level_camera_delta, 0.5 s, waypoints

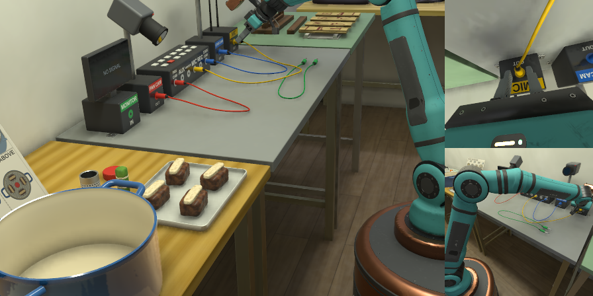R 40 524 2213, -65 71 26, -36 0 -93, 30. Camera 1439, -2 41 91, 100 6 0

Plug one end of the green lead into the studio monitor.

R610480394503568505500
